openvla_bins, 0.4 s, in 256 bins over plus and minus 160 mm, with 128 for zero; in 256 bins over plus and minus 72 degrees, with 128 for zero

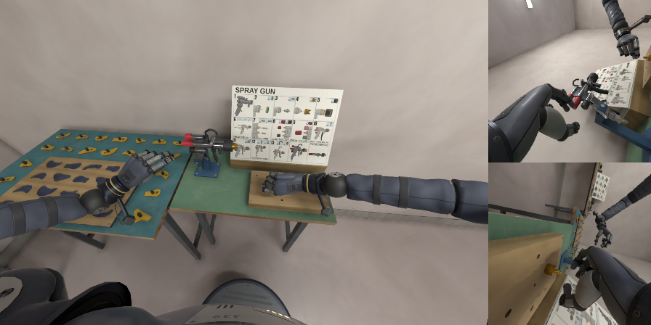R 104 68 621, -35 -22 91, -91 31 -28, 19, tips 17 23 106, 17 70 108, 7 44 74, -10 41 66, -21 39 59. L -261 -7 551, 49 -44 75, -62 44 65, 30, tips 15 -25 125, 24 -70 125, 6 -69 126, -10 -40 66, -21 -40 59. Base. Camera 1393, 0 -67 -74

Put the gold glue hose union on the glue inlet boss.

127 147 148 128 128 128 40 128 132 128 129 125 128 128 128 128 128 128 128 128 128 128 128 128 128 128 128 128 78 128 128 128 128 128 128 128 128 128 128 128 128 128 128 128 128 128 128
